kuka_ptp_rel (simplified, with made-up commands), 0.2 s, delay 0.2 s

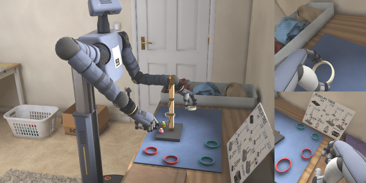R joints -2 113 -43 125 145 1 -32, 370 -375 221, -3 30 -95, 99 10 0, 22, tips 17 21 106, 16 73 108, 6 44 74, -10 40 66, -21 39 59. L joints 11 26 -26 103 -2 -82 93, 529 251 82, 22 -26 -94, -54 -84 10, 62, tips 15 -8 125, 23 -85 126, 5 -86 125, -10 -41 58, -21 -41 52. Torso joints 819. Base. Camera 654 -1616 892, -24 91 -35, 97 24 -4

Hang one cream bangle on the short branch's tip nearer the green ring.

R: PTP_REL {A1 0.33, A2 -0.01, A3 -0.33, A4 0.06, A5 -0.06, A6 -0.02, A7 -0.04}
R: GRIP(22.2)
L: PTP_REL {A1 -2.63, A2 1.14, A3 4.49, A4 4.59, A5 8.30, A6 1.48, A7 0.30}
L: GRIP(47.6)
L: SET_thumb({thumb_x -0.9, thumb_y -0.6, thumb_z -0.9})
L: SET_middle({middle_x 1.0, middle_y -0.1, middle_z 0.1})
L: SET_ring({ring_x 0.4, ring_y -1.7, ring_z -0.4})
